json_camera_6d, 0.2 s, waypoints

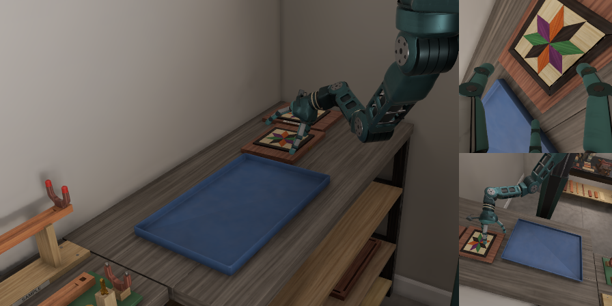R 206 -63 1752, -39 71 59, 82 56 -12, 148, tips 0 -84 152, 73 42 153, -73 42 152. Base. Camera 791, -5 -90 -43
{"arm": {"position": [0.206, -0.063, 1.752], "rotation": [0.413, -0.434, 0.801, 0.822, 0.555, -0.124], "gripper": 0.148, "thumb": [0.000, -0.084, 0.152], "index": [0.073, 0.042, 0.153], "middle": [-0.073, 0.042, 0.152]}, "base": [0.000, 0.000, 0.000]}

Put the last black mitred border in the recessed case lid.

{"arm": {"position": [0.168, -0.040, 1.710], "rotation": [0.290, -0.451, 0.844, 0.876, 0.480, -0.045], "gripper": 0.148, "thumb": [0.000, -0.084, 0.153], "index": [0.073, 0.041, 0.153], "middle": [-0.073, 0.042, 0.152]}, "base": [0.000, 0.000, 0.000]}
